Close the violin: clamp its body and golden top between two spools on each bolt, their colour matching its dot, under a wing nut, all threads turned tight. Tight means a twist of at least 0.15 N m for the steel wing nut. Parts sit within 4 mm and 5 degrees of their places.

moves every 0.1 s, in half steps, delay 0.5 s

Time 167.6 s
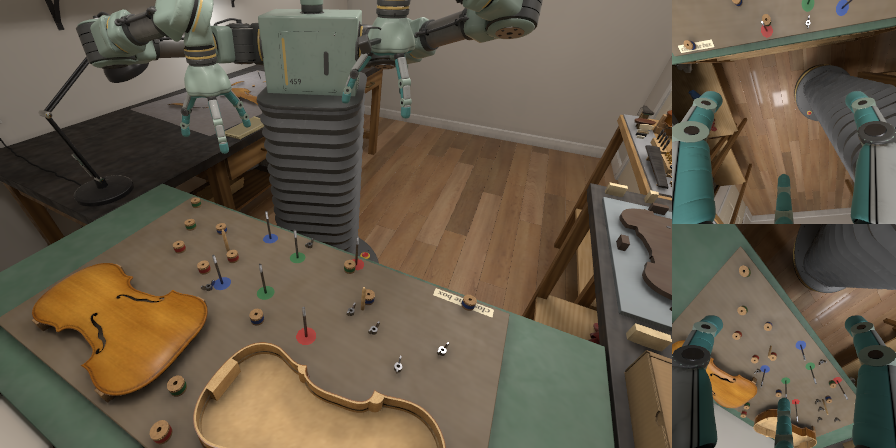C538 R432578435500600500599500487142t500418647i571541647m429541647e370537463 L525558430500600500401500513142t500582647i571459647m429459647e590519450

R499498503 L499498503
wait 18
R499492503 L499492503
R499478503e502482499 L499478503e497482499
R499460503e502466499 L499460503e497466499
R501448502e502454499 L499448503e496454498
R501452502e501454497 L500452504e498454497
R499466503 L499466503e500466496
R499484503
R499494503
L499498503
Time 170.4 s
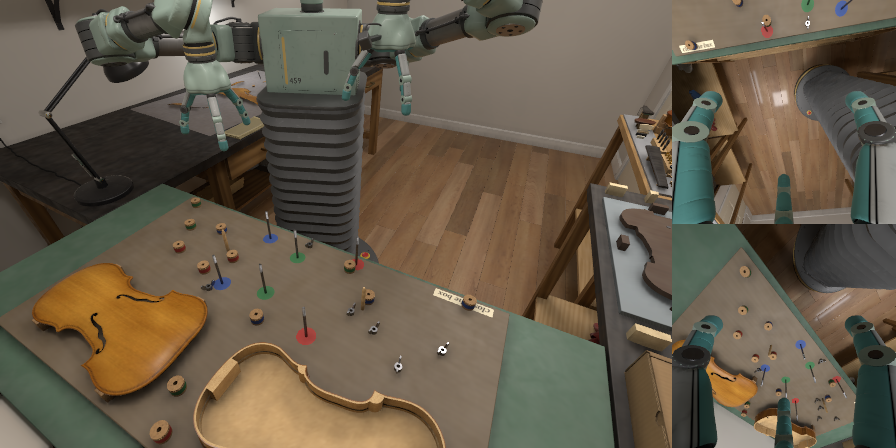C538 R432576435500600500599500487142t500418647i571541647m429541647e370535464 L525556430500600500401500513142t500582647i571459647m429459647e589517451

hold
hold
hold
B503504497
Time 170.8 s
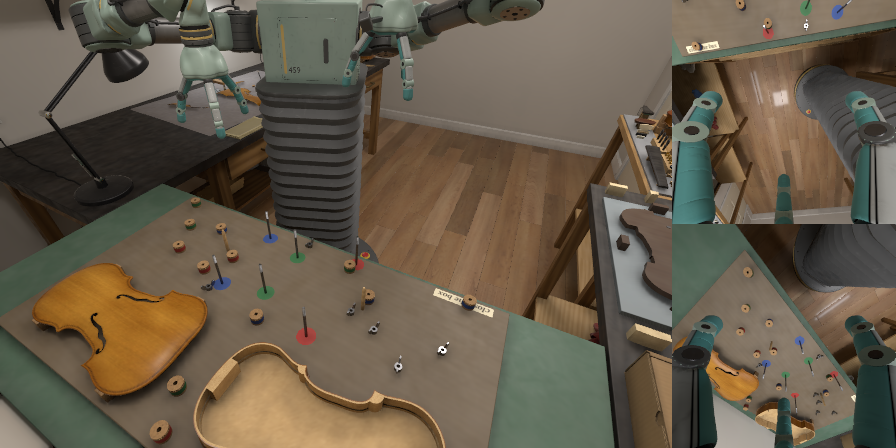C538 R432570435500600500599500487142t500418647i571541647m429541647e370528463 L525549430500600500401500513142t500582647i571459647m429459647e590511450

B508512489
B516522480
B523531471
B529540464
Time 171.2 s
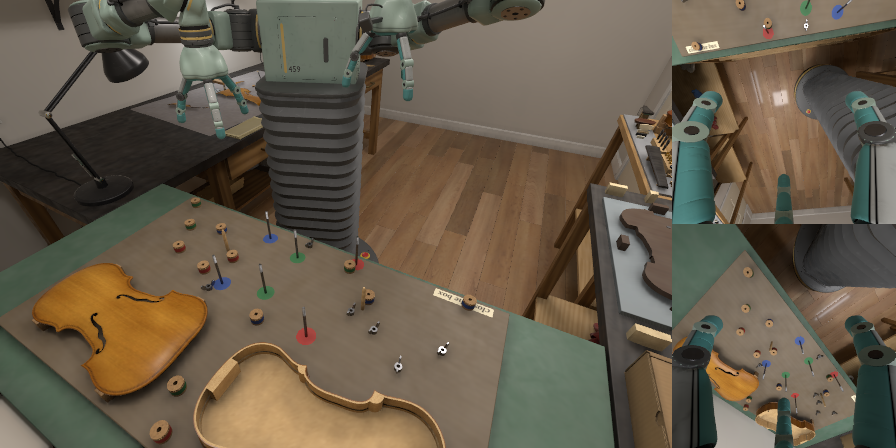C538 R432570435500600500599500487142t500418647i571541647m429541647e370528463 L525550430500600500401500513142t500582647i571459647m429459647e590511450

B534546458
B538551454
B540553452
B540553451
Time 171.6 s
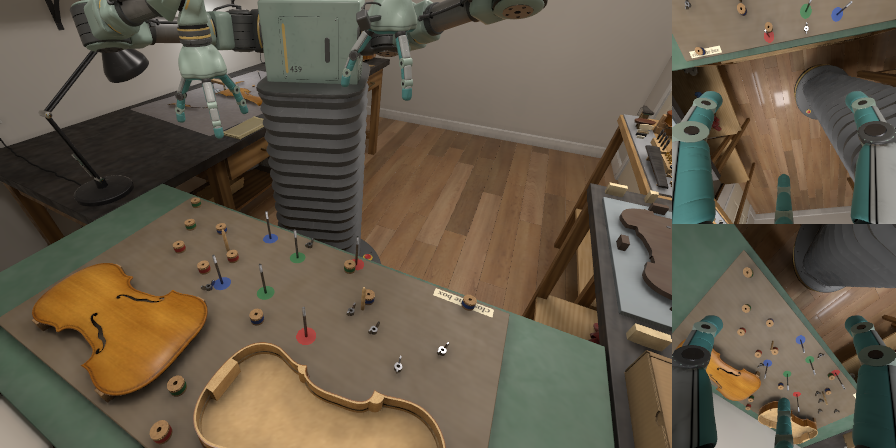C538 R431570434500600500599500484142t500418647i571541647m429541647e372528463 L525549427500600500401500516142t500582647i571459647m429459647e591511443

B539551452
B537548455
B533544460
B527537466
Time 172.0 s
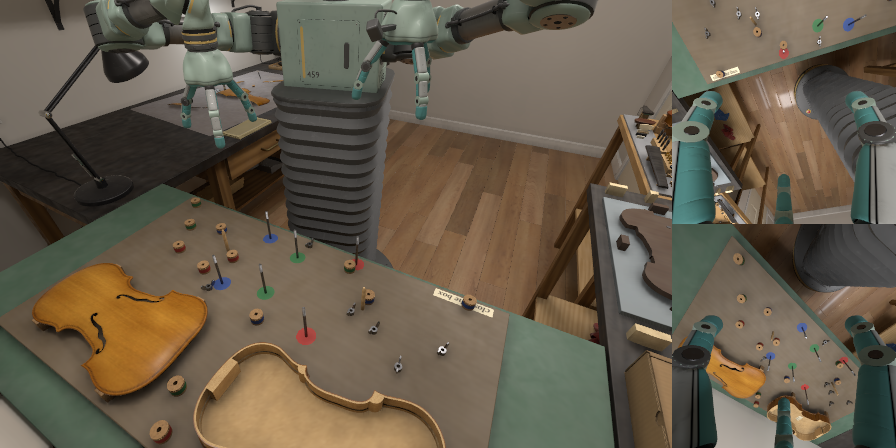C538 R438570423500600500596500472142t500418647i571541647m429541647e381528460 L530550405500600501404500527142t500582647i571459647m429459647e596511415

B521529474
B514519483
B506509492
hold
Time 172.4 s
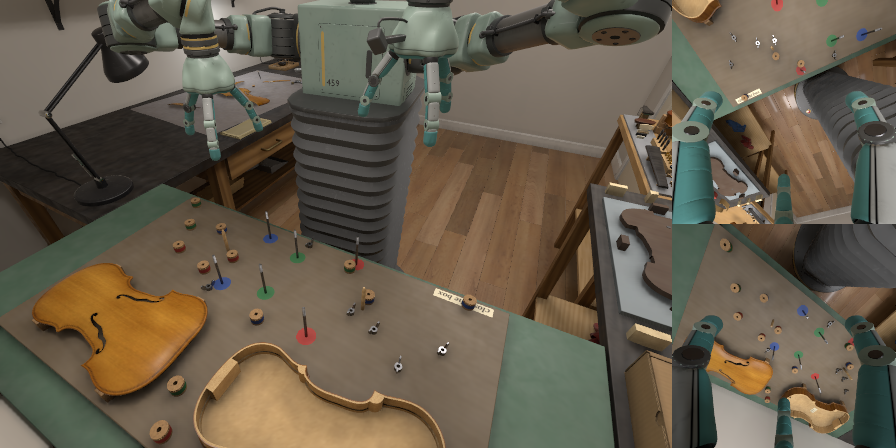C538 R441570411500600500591500459142t500418647i571541647m429541647e390528456 L530550380500600501409500541142t500582647i571459647m429459647e597511381

hold
hold
hold
hold
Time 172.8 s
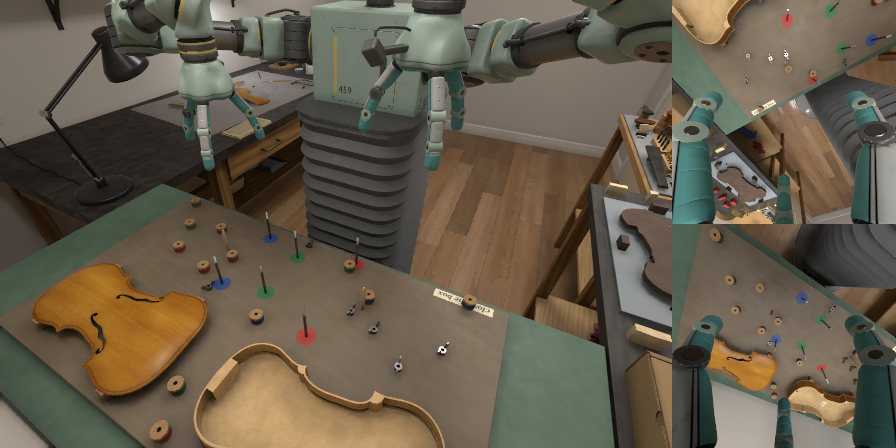C538 R443570403500600501588500452142t500418647i571541647m429541647e395528453 L529550365500600501412500548142t500582647i571459647m429459647e595510361

Rt500507500i494497500m506497500 L502500496500502500500t500493500i494503500m506504500
R500498500500498500500t500512500i490494500m510494500 L499496503500506500500t500488500i489506500m510506500
R498496501t500511500i490494500m510494500 L498496508500512500500t500488500i490506500m510506500
R496496500500494500500t500509499i491495499m509495499 L495496508500518500500t500491500i491506500m509505500
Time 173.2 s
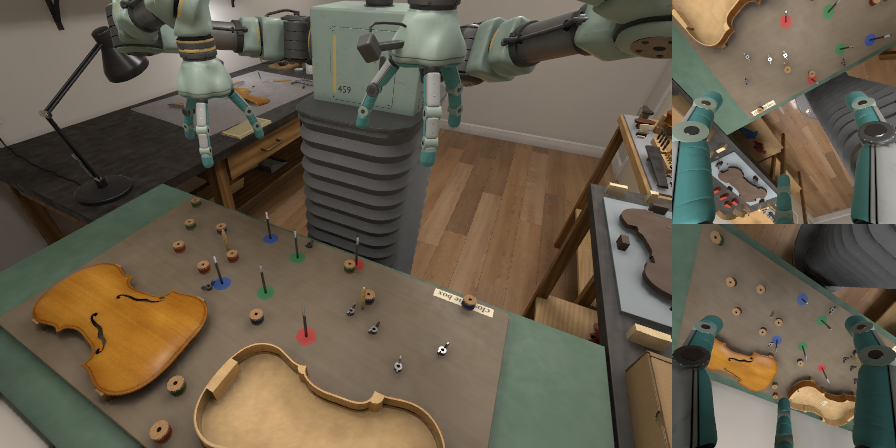C538 R442570405500600500587500452142t500418647i571541647m429541647e395528453 L528549367500600500412500548142t500582647i571459647m429459647e595510361

R496498493500492500500t500506500i491495500m509495500 L496496505500526500500t500494500i491506500m510505500
R495498487500490500500t500505500i490495500m510495500 L494498501500534500500t500495500i490506500m510506500
R493498481500488500500t500505500i490494500m510494500 L493508500500542500500t500495500i490505500m510506500
R491498477500486500500t500507500i490494500m510494500 L492520498498548501500t500494500i490505500m510506500
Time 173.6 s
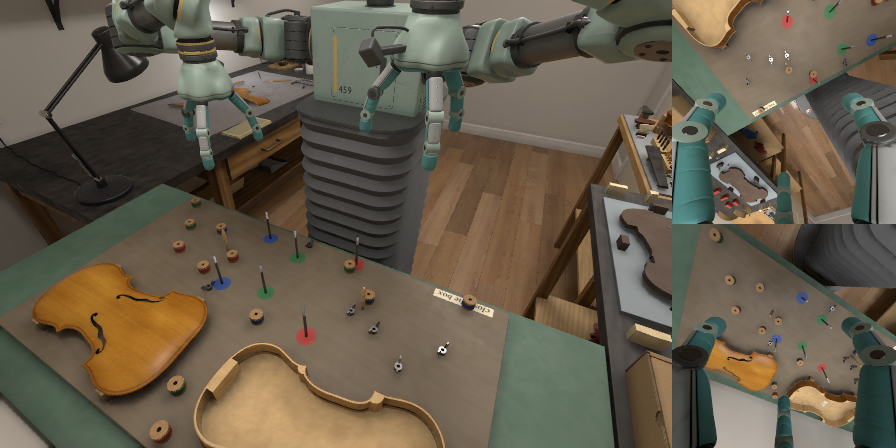C538 R442570403500600501588500452135t500424647i565538647m435538647e395528452 L528550365500600501413500549135t500576647i566462647m434462647e595511361

R491498473498482501500t500508500i490494500m510494500 L490544499498552501500t500493500i490505500m510506500
R489498469498478501500t500508500i490494500m510494500 L488568500500554500500t500492500i490506500m510506500
R489506465498476501500t500508500i490494496m510494496 L486594499500556500500t500491500i490506496m510506496
R487520461500474500500t500508500i490494492m510494492 L483610498500556500500t500491500i490506492m510506492
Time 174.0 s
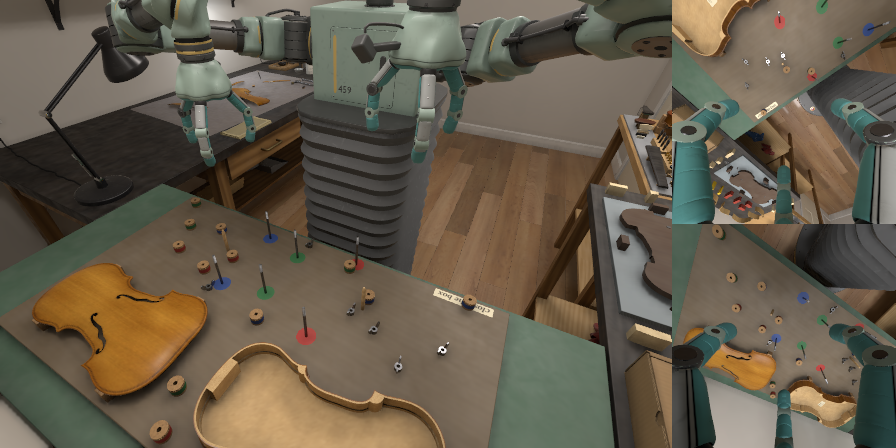C538 R442570402500600501589500455111t500434647i554531647m446531647e395528452 L527549366500600501420500559110t500565647i554469647m446469647e595510361

R486544457500472500500t500509500i489494488m511494488 L482622497500558500500t500491499i490506488m510506488
R484570454500470500500t500510498i490494489m510494489 L480628498501558502500t500491498i490506489m510506489
R483594452500470500500t500512493i490494493m510494493 L481630500501558502500t500488493i496503494m504502494
R481612453500470500500t500512490i497498497m503498497 L481632500499556503500t500488490i496502497m503502497
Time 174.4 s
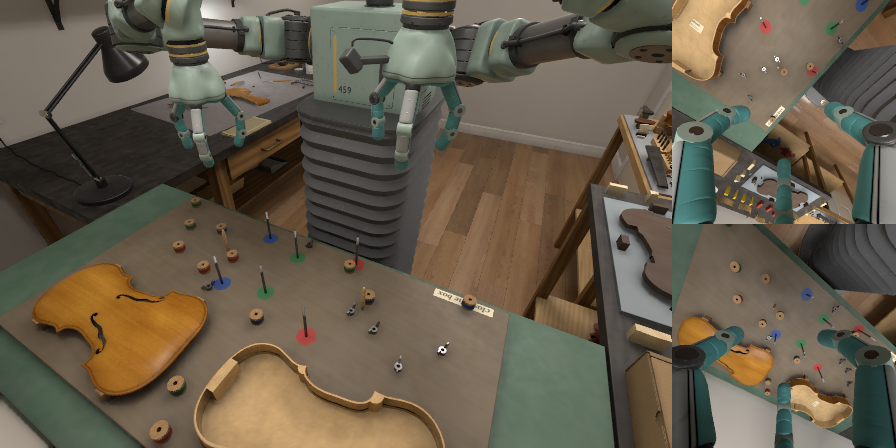C538 R440570398500600500593500463087t500443647i542525647m458525647e396527450 L526555365500600500438500579088t500558647i543475647m458476647e594512360

R481624453498470501500t500512488i497498499m503498499 L481632500498556501500t500487488i497502499m503502499
R483630455498470501500t500511492i498499500m502499500 L483632498498556501500t500490494i500500499m500500499
R485632458498470501500t500509496 L484632500500558500500t500499501i496502498m504502498
R486632460498472501500t500502502i498499499m502499499 L487632501500558500500t500503501i499501500m501501500
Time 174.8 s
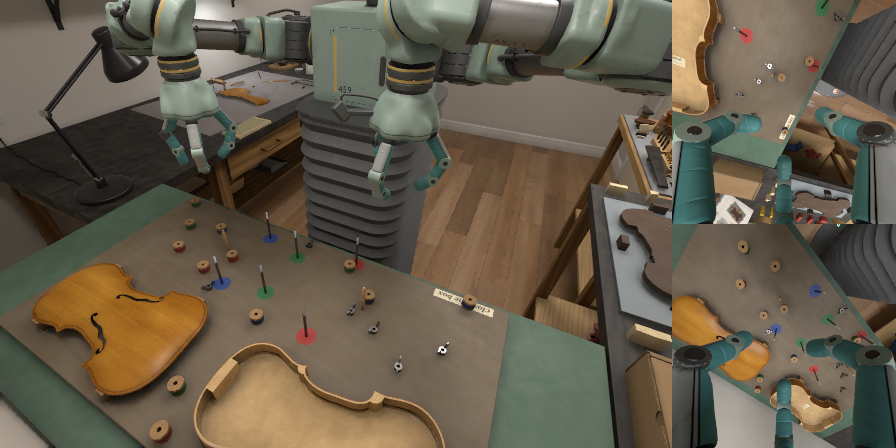C538 R438576391500600501597500477059t500453646i529517636m471517636e398529447 L523574364501600500465500594060t500547646i529483636m471483636e592522357

R488628463498474501500t500496503i495497498m505497498 L488628500500556500500t500500497
R488624468498476501500t500498499i499500500m501500500 L489622502498552501500t500497496
R488606472499480498500t500504497 L491604501498546501500t500496497
R490584476499482498500t500505497 L494584501498540501500t500499500i497502499m503501499
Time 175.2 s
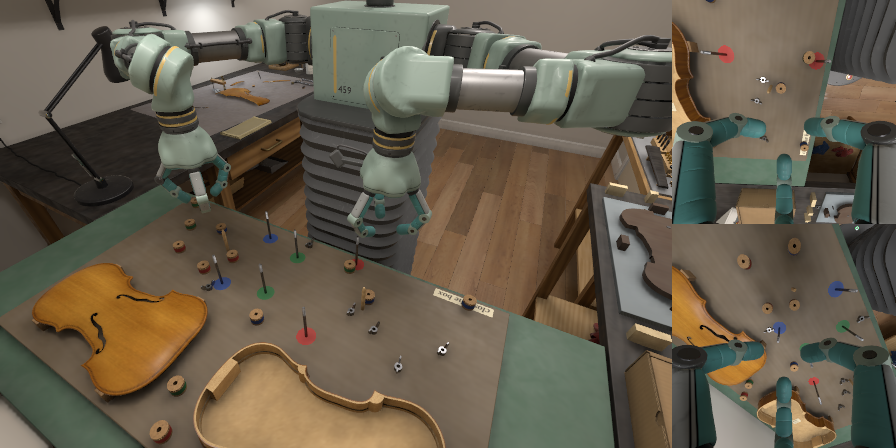C538 R435594383500600501600500494041t500469634i524514633m476514633e400539444 L520595364500600500496500600044t500531634i526485633m474485633e589533354

R492556479498486501500 L496556500499530503500t500499500i499500500m501500500
R495534484498488501500 L497534502501524502500t500499500
R496516489498492501500 Li501499500m499499500
R498506492500494500500 L499506503500510500500
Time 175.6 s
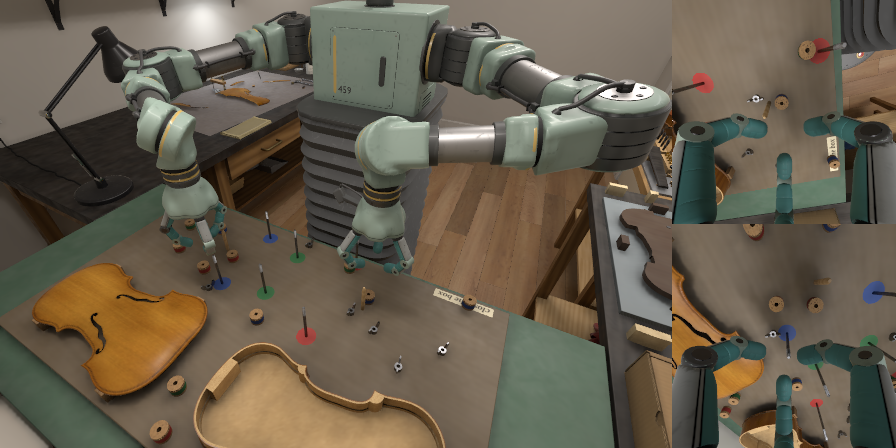C538 R432615377500600501600500509036t500469635i520512632m480512632e403551440 L518615363501600501526499597043t500531633i525486633m475486633e586543353

R500500496500496500500
R499498498
hold
hold
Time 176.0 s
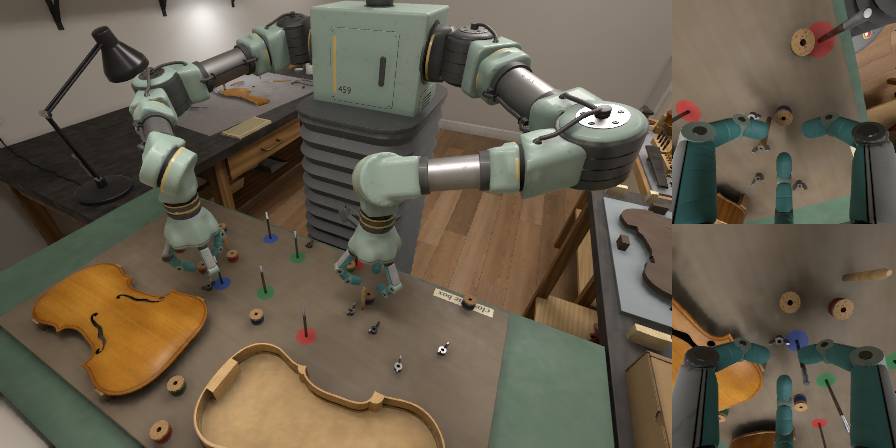C538 R431627373500600501598500517035t500474632i522513633m478513633e406557438 L516627363500600500544500590039t500529633i523487633m476487633e584548353

hold
hold
hold
R500496504 L499496503
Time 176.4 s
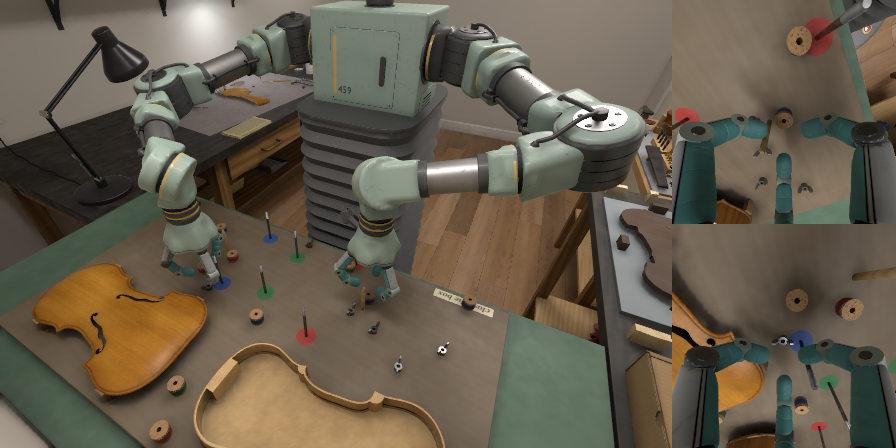C538 R431628371500600501598500520035t500474632i522513633m478513633e407557437 L516628363500600501548500588040t500529633i524486633m476486633e583549353

R501494506 L500494504
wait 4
R501504502 L499508503
R499512503497502499500 L499520503
R499528503497504499500 L500542504
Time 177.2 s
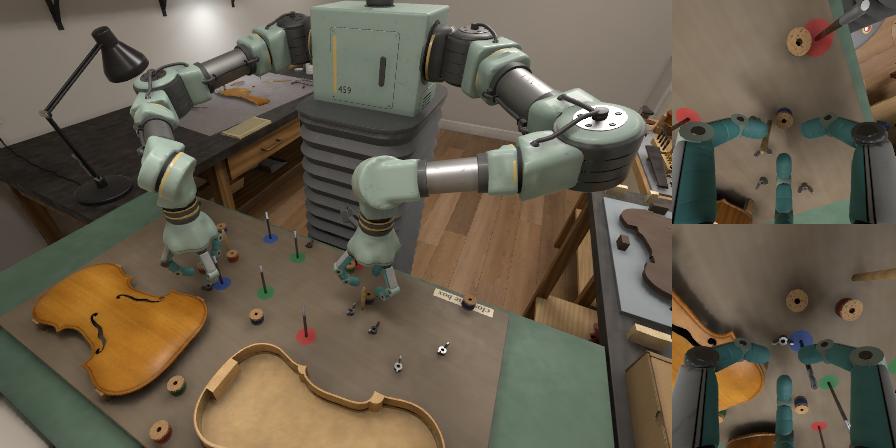C538 R431628372500600501598500520035t500474632i522513633m478513633e407557437 L516628363500600500548500588041t500529633i524486633m476486633e583549353

R496542505500506500500 L499556505e489544504
R498554504500504500500 L499558505e491546505
R500556504 L499548503t500495500i496502500m504502500
R499548503 L501528502t500488500i490506500m510506500
R500534504t500504500i496497500m504497500 Lt500488500i490506500m510506500
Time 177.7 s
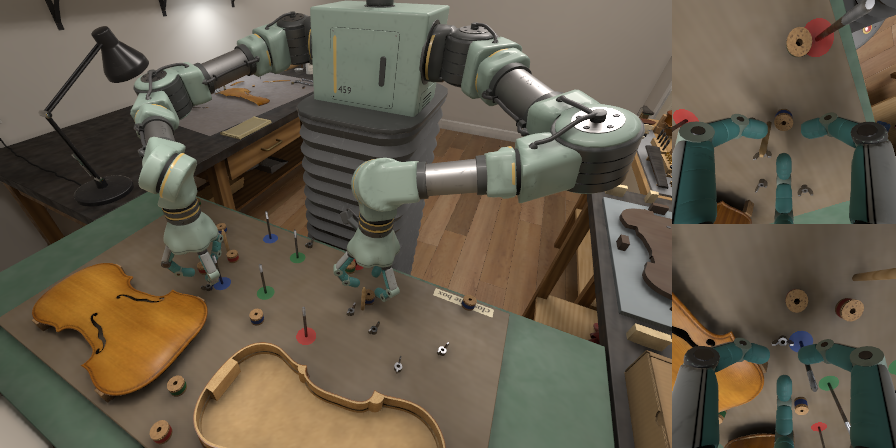C538 R431629372500600500598500520035t500474632i522513633m478513633e407558437 L516629363500600500548500588041t500529633i524486633m476486633e583549353

R499518503t500505500 Lt500500499i498501499m502501499
Ri496497500m504497500 Lt500500498i497502497m503502497
R501502502t500503500i495497500m505497500 Lt500500498i497502497
Rt500503500i495497500m505497500 Lt500497499m504502498
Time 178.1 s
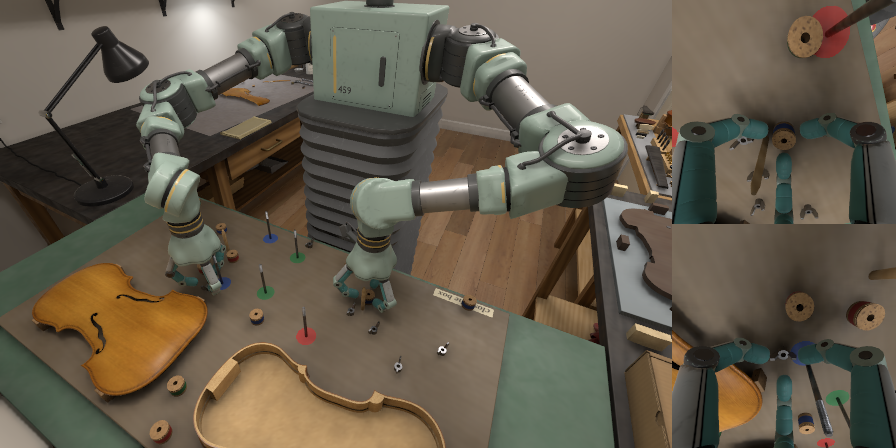C538 R430637372500600500598500518035t500474632i522513633m478513633e408562437 L516638364500600501548500588037t500526633i523487633m477486633e582555354

Rt500503500
Rt500504500i495497500m505497500 Lt500497499i497501499
Rt500504500i495497500m505497500
Rt500504500i495497500m505497500
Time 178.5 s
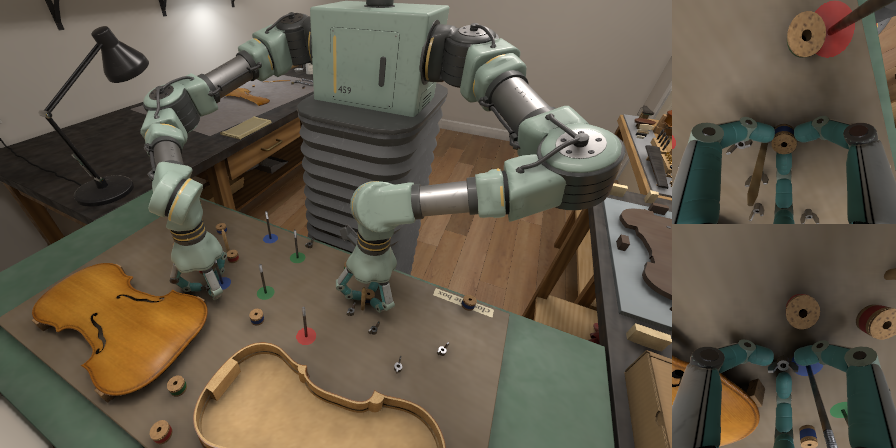C538 R430640372500600500598500518025t500479632i518510633m482510633e409565438 L516639364500600500548500588024t500521632i517490631m483490631e582557354

Rt500500499i498499499m502499499 Lm503502499
Rt500501498i496499496m504498496 Li497502498
Rt500502498i496499496m505497496
R499496503t500501499i498500498m503498497 L499496503
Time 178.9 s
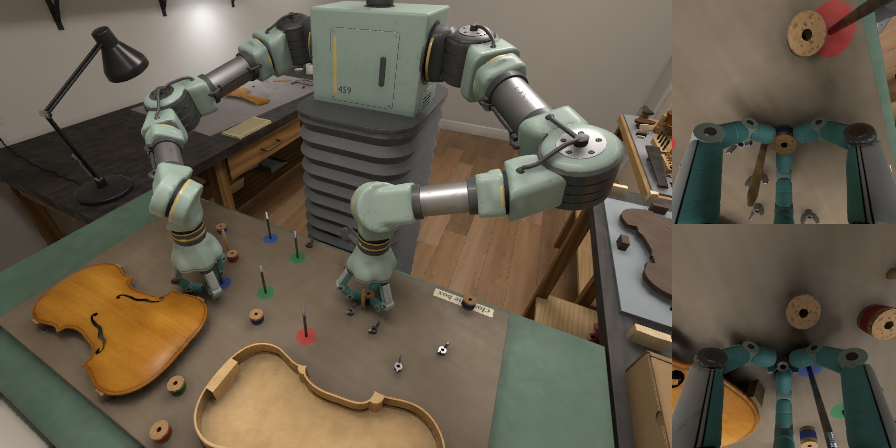C538 R430641372500600500598500518015t500483633i513507633m487507633e409566437 L516639364500600500548500588022t500519632i516491631m484491631e582557354

R501484502 L499484503
R500470504 L499464503
R499448503i498500499 L501430502
R496432505 L499400503
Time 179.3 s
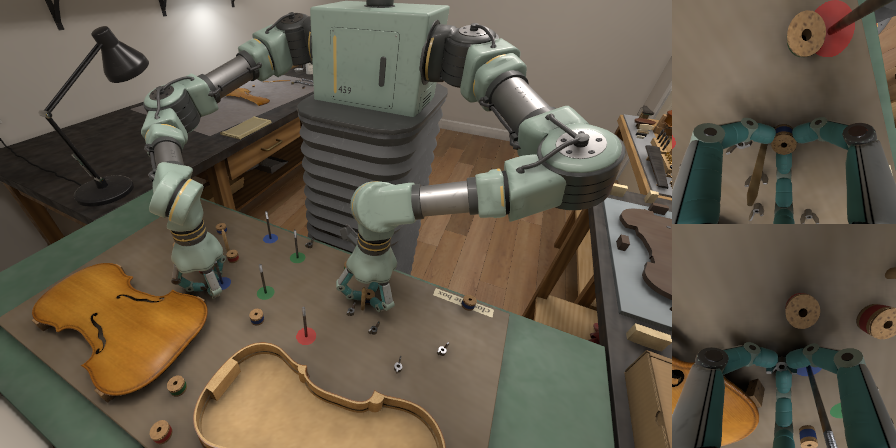C538 R430641372500600500598500518011t500484632i510505632m488506633e409565437 L516639364500600500548500588021t500519632i516491631m484491631e582557354

R492430507 L493378509
R487442510 L484374516
R480462514 L465392532
R473480518500498500500 L445420549
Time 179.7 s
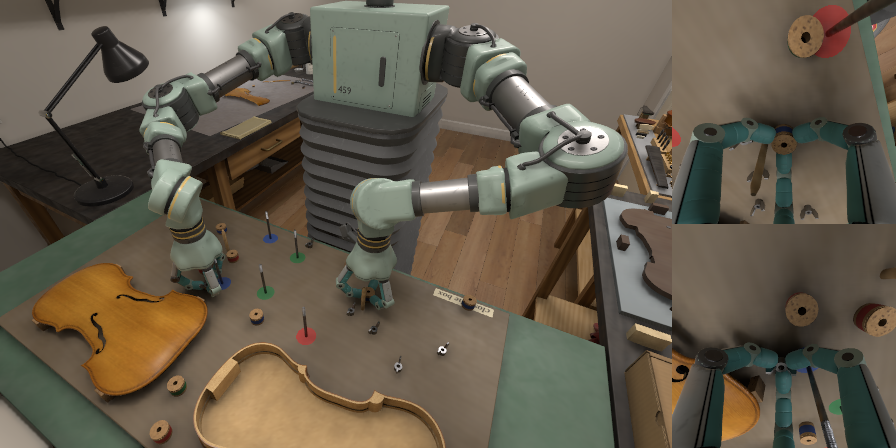C538 R430638372500600500598500518011t500484632i510505632m488506632e409565438 L516637364500600500548500588021t500519632i516491631m484491632e582556354

R464492521 L421452570499498498500
R459496524500496500500 L402474586
R452498528 L388490598
R447496531500496500500 L382496602500498500500e350522514
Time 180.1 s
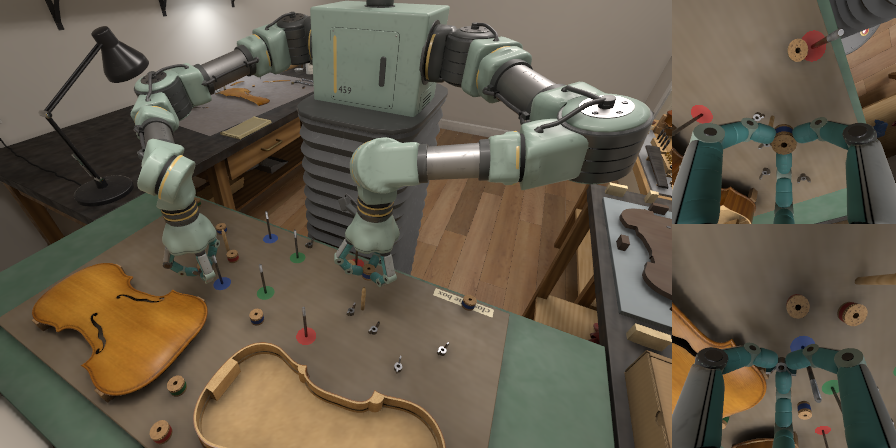C538 R429629373500600500598500518011t500484632i510505632m488506632e406559438 L515619365499600500548500588021t500519632i516491631m484491632e583545353

R445496533500496500500 L377498607
R445496533 L376498608501496502500
R448498530500496500500 L376498608
R456498528 L377498607501496502500
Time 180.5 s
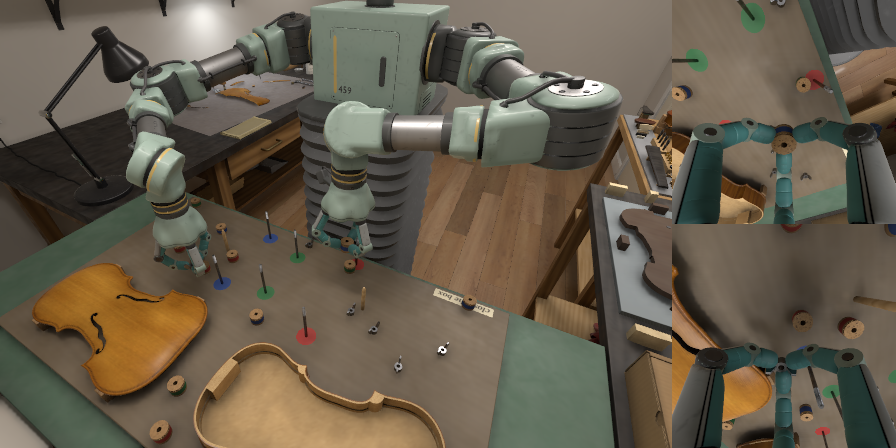C538 R423628375500600500598500519011t500484632i510505632m488506632e403557442 L503611375500600500547500588021t500519632i516491631m484491632e571540352

R463498524 L383496601
R472496519 L394496595e378512565
R479496515500498500500 L414498579500498500500e399514562
R486496511 L435498559
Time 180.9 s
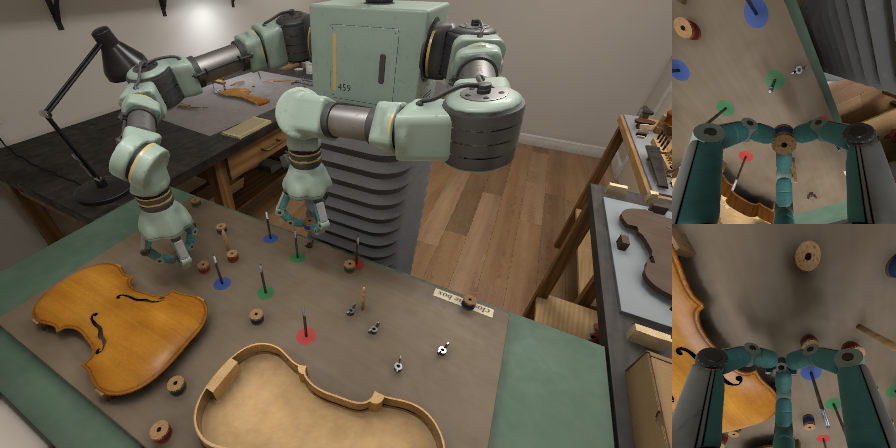C538 R415627380500600500598500521011t500484632i510505632m488506632e399555447 L483611391500600500546500589021t500519632i516491631m484491632e546543355

L458496539
R495496503 L476498523i497502499m504501498
L489498513
R501498502
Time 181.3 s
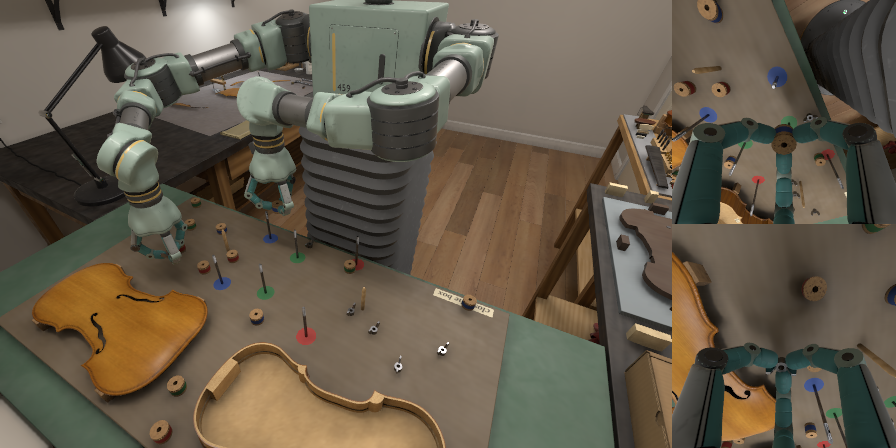C538 R408628384500600500598500522011t500484632i510505632m488506632e396555452 L465611407500600500545500589021t500519632i516491631m484491632e524544365

hold
hold
hold
hold
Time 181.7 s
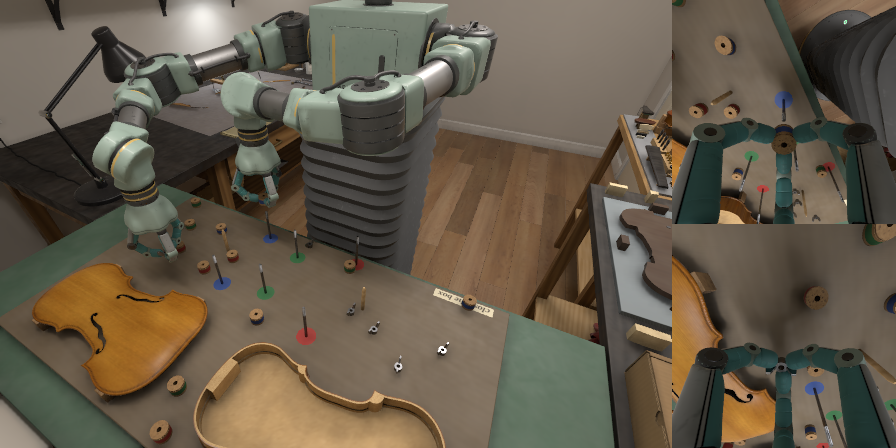C538 R406627385501600500597499523011t500484632i510505632m488506632e395555453 L457611413501600500544500590021t500519632i516491631m484491631e514545371

hold
hold
hold
R504496500 L506500499
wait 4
R504504500t500502499i497499498m504498497 L504502502i495502498m504502498
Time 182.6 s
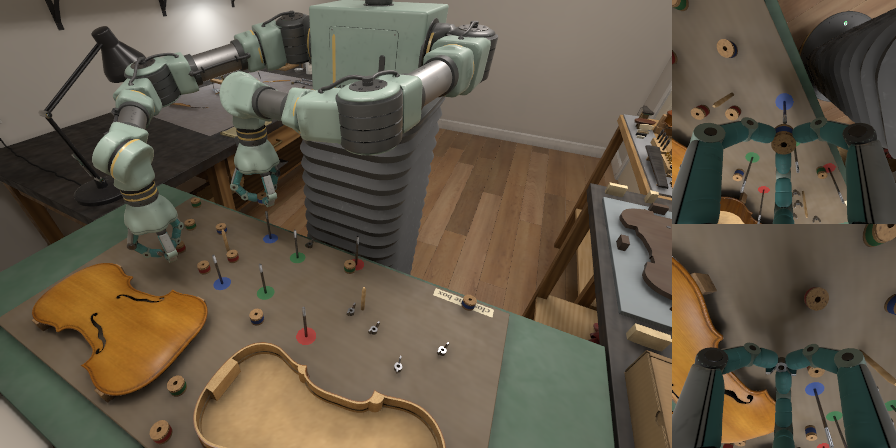C538 R406628385501600500597499523011t500484632i510505632m488506632e395555453 L457611414500600500544500590021t500519632i516491632m485490631e513545372

R504512500t500504498i494498496m507496495 L505508501t500494497i491505495m508505495
R504528500t500505497i493497495m509496494 L505522501t500492496i489506493m510506493
R503542501 L504532500
R503552501 L504536500m511506493
R501556502499500503500m508495494 L503534501
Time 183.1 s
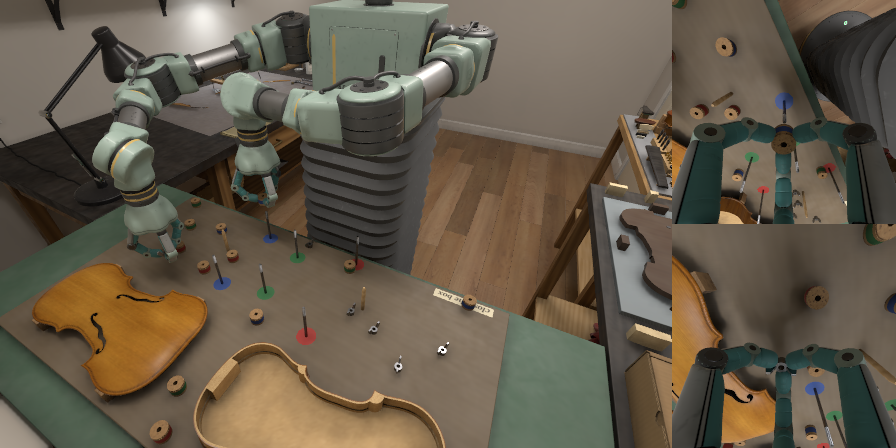C538 R407628385500600500597499523011t500484632i510505632m488506632e395555453 L457611413500600500544500590021t500519632i516491632m485490631e513545372

R503546501 L504524502
R504534502 L504516502
R504518502
L503502501
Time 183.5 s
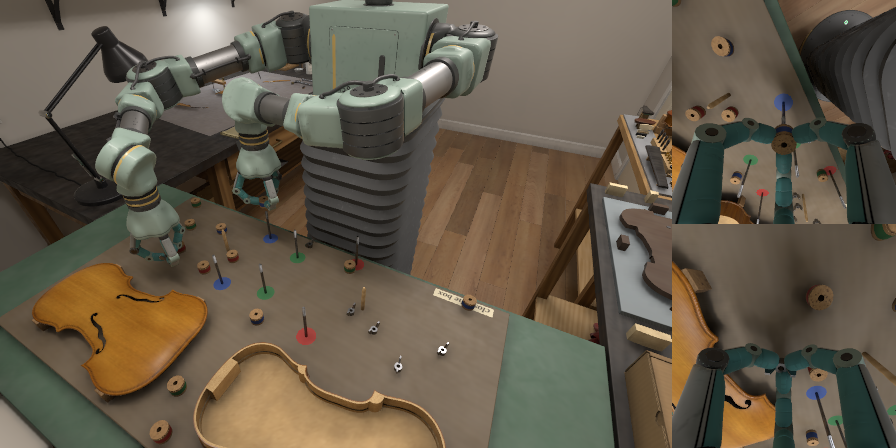C538 R407631384501600500597499523009t500485631i509504630m489506632e396557453 L457614413500600500544500590020t500518631i515491631m485491631e513547372

hold
hold
hold
R503496501500494500500t500502499i497499498m504497497 L503504501t500494497i490505494m510505494
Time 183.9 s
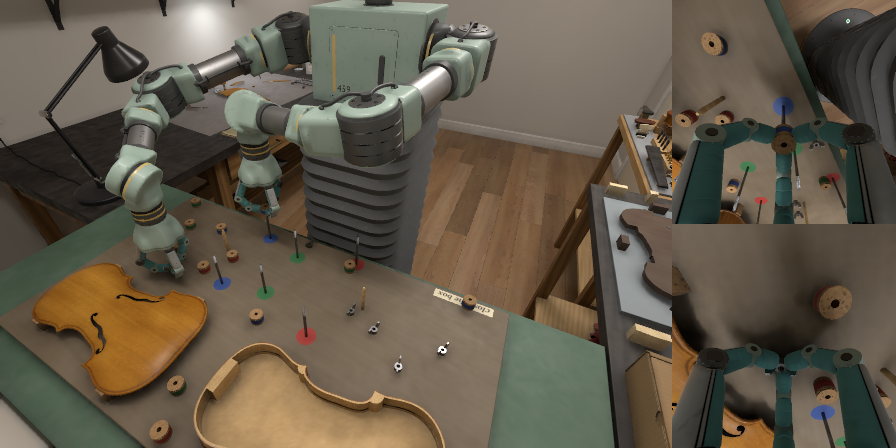C538 R407639384500600500597500523009t500485631i509504630m489506632e398562452 L458619413501600500544500590020t500518632i515491631m485491631e513550372

R503496501500492500500t500501500i499500500m501500500 L503512501i491505494m509504494
R503496501500496500500t500498500i501501500m499501500 L503530501t500495497
R503496501500502500500t500497500i503501500m498501500 L503544501i492505495m508504495
R503496501500502500500t500496500i504502500m497502500 L503562501
R503496501500496500500t500491502i510506501m492505500 L503572501i492504495e505556509
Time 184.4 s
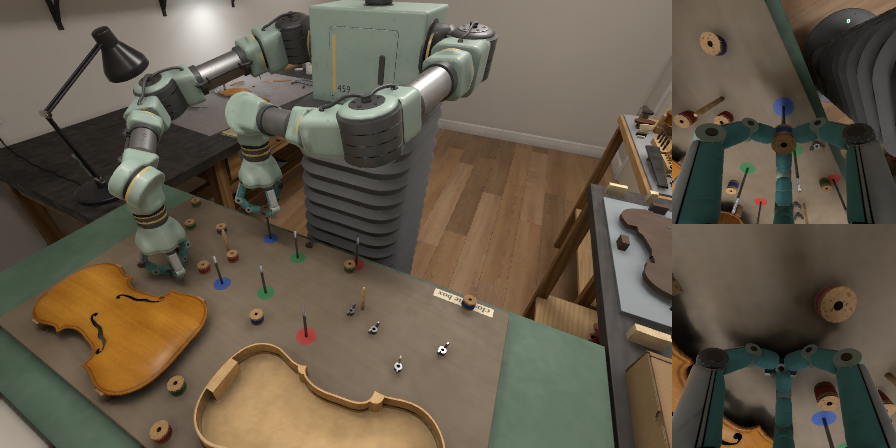C538 R407641384500600500597500523009t500485631i509504630m489506632e398563452 L457620413500600500544500590020t500518632i515491631m485491631e513551372

Rt500491501i511507501m491506500 L503574501e506560510
Rt500494501i509506502 L504568500
Ri505504501 L503550501
L503536501t500497498i494503497m506503497
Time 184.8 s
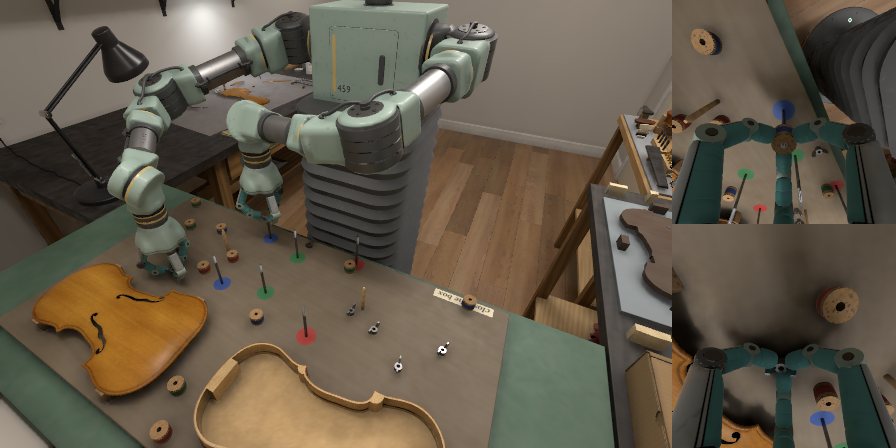C538 R407641384500600500597500525013t500483631i511505630m487507632e398563452 L457625413500600500544500590020t500518632i515491631m485491631e514553373

L503520501498496501500t500499499i498501499m502501499
L503508501498492501500t500501500i501500500m499500500
L503500501499496503500t500502500i502499500m498499500
R502496503t500497500i502501500m498501500 L504498502500502500500t500501500i500499500m500499500
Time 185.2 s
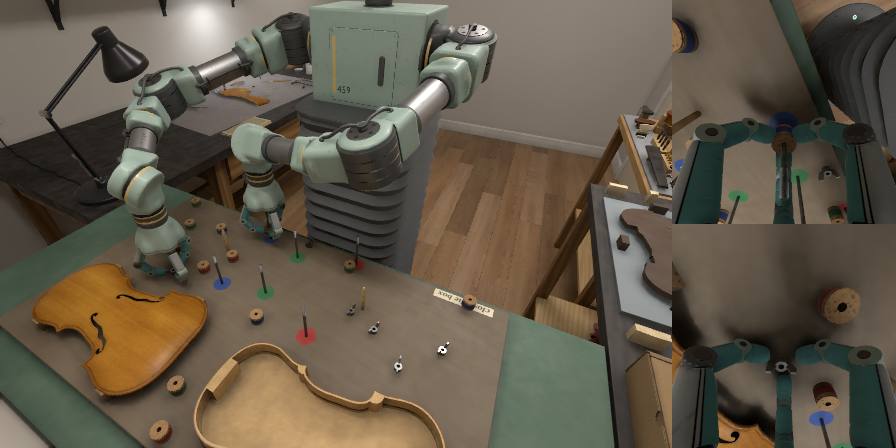C538 R407641384500600500596500527034t500474632i521511632m478513632e398563452 L457636413501600500544499590020t500518631i515491631m485491631e514562374

R501486502 L503484501500506500500t500501500i501499500m499499500
R502472503t500498500 L503464501500502500500t500506500i506497500m494497500
R503448505i501501500 L499430498500492500500t500507501i508495501m493496501
R503432512 L497400495500476500500i507496501
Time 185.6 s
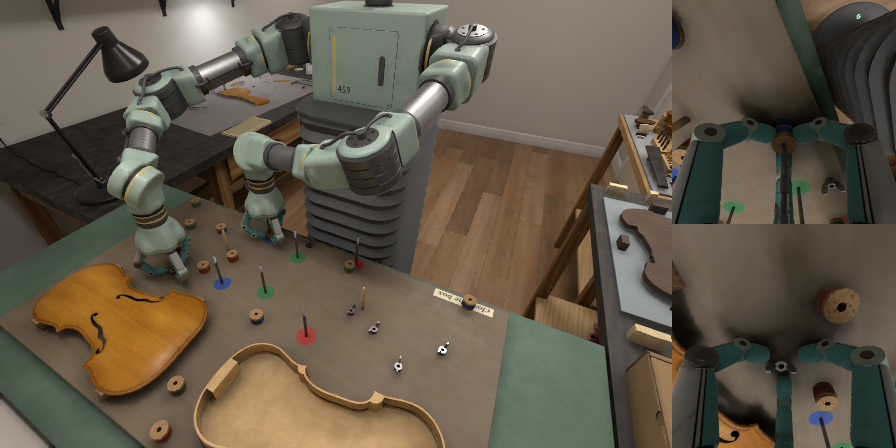C538 R407641384500600500596500527036t500474633i522513632m478513632e398563452 L457640413500600500542500591022t500520631i517491632m484491632e514565375

R501430525 L487378487500448500500t500503501i503498501m496498501
R499444542 L480372477500422500500e497442490
R495464563 L465390465500400500500t500501500
R494480580 L454418453500384500500
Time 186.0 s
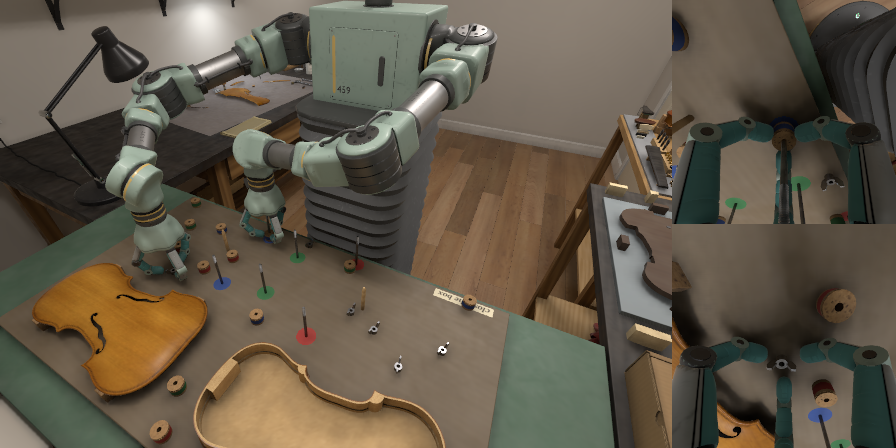C538 R406639384500600500596500527040t500472632i524514632m476514632e397562452 L457637413500600500544500590029t500523632i520489632m481489632e514564375

R491490596 L444450445500376500500
R491496607500502500500 L441476440501372502500
R490498613 L445500442501370502500e475526524
R492498612 L450518446498372501500e476544530
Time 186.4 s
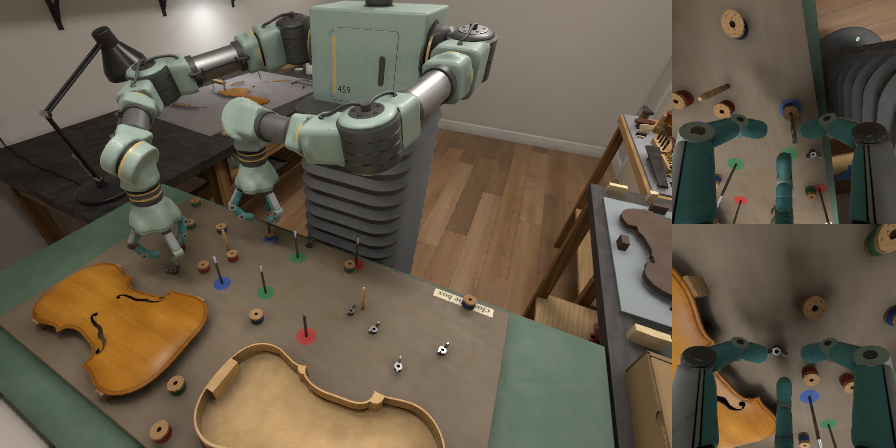C538 R406629388500600500596501527040t500472632i524514632m476514632e394556456 L455619411500600500517500599040t500528633i524486633m476486633e513554373

R494496604502502499500 L461544458500388500500e477554532
R496496591 L472566468498406501500
R496496572 L483574480498436501500
R497498553 L491570489498458501500e492540521
